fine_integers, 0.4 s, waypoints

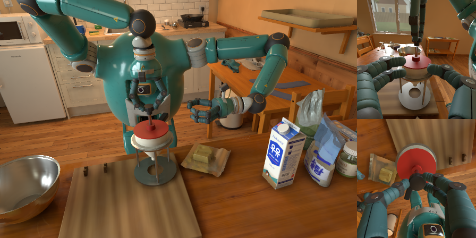R 420 -17 286, 0 -1 -100, -18 -98 1, 22, tips 0 -20 145, 12 18 146, -12 20 146. L 422 109 250, -2 -100 1, -100 2 -2, 34, tips 0 27 130, 12 -25 131, -12 -25 131. Base. Camera 1076 -58 609, -85 17 -50, 21 98 -3
42028,-1682,28564,31167,-2826,42,2222,0,-2031,14492,1152,1839,14611,-1151,1961,14646,42191,10941,25017,11778,-12245,12086,3438,0,2654,12966,1152,-2522,13082,-1152,-2466,13081,0,0,0

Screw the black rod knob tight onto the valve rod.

42087,-1816,28413,31361,-408,-59,735,0,-1382,14292,1151,1339,14461,-1152,1410,14496,42290,10839,24981,11691,-12134,12098,3523,0,2646,12968,1151,-2533,13074,-1152,-2546,13067,1,43,0
